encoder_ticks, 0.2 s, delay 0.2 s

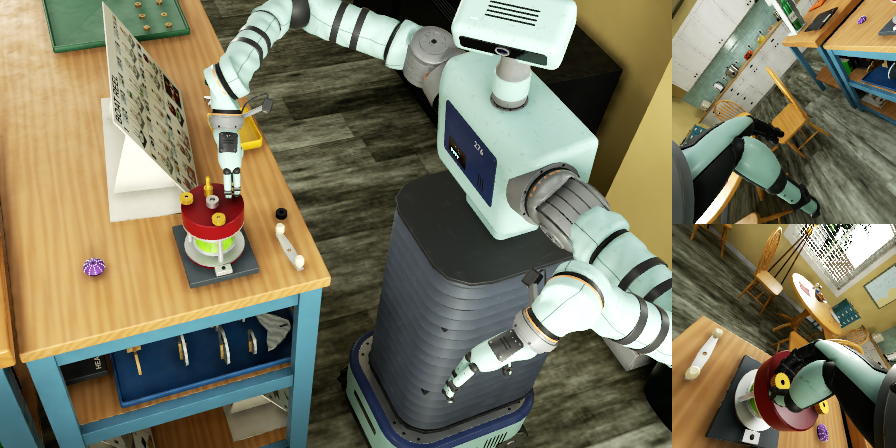R joints 91 67 -74 97 129 -64 -7, 536 -145 155, -1 -2 -100, 36 93 -2, 16, tips 13 29 103, 20 57 104, 5 59 105. L joints -27 83 65 123 122 -100 53, 355 447 249, 0 0 -100, -100 0 0, 81, tips 13 10 103, 18 -89 104, 3 -90 105. Torso joints 213. Base. Camera 842 876 1188, -32 -61 -73, -92 39 8
3084,2816,1210,3151,3513,1322,1966,16,13,29,103,20,57,104,5,59,105,1746,2996,2791,3446,3430,913,2650,81,13,10,103,18,-89,104,3,-90,105,213,0,0,2048

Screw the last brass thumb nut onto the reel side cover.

3190,2856,1079,3312,3130,1399,2643,19,13,26,103,20,59,104,6,59,105,1747,2999,2790,3445,3430,914,2652,81,13,10,103,18,-89,104,3,-90,105,213,0,0,2048
